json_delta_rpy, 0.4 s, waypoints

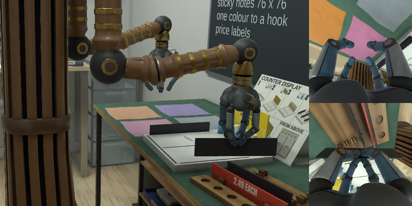R 475 -339 137, 0 1 -100, -53 85 1, 7, tips 0 -15 177, 13 -1 178, -1 12 178, -12 1 178. L 470 331 178, 0 0 -100, 97 -26 0, 60, tips 0 40 179, 40 0 179, 0 -40 179, -40 0 179. Base. Camera -239 -1459 548, 35 91 -23, 94 -35 4

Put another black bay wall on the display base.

{"right": {"position": {"x": -4.9, "y": 160.3, "z": -8.5}, "rotation": {"roll": 0.0, "pitch": -0.1, "yaw": 12.2}, "grip": 0.00, "thumb": {"thumb_x": -2.5, "thumb_y": 14.0, "thumb_z": -9.0}, "index": {"index_x": -25.1, "index_y": 13.1, "index_z": -17.8}, "middle": {"middle_x": 5.0, "middle_y": -25.9, "middle_z": -18.0}, "ring": {"ring_x": 26.5, "ring_y": -5.4, "ring_z": -18.5}}, "left": {"position": {"x": 0.2, "y": 0.0, "z": 0.0}, "index": {"index_x": 0.4, "index_y": 0.0, "index_z": 0.2}, "middle": {"middle_x": 0.0, "middle_y": -0.3, "middle_z": 0.2}, "ring": {"ring_x": -0.4, "ring_y": 0.0, "ring_z": 0.2}}, "base": {"forward": 0.0, "left": 0.2, "turn_left": 0.0}}
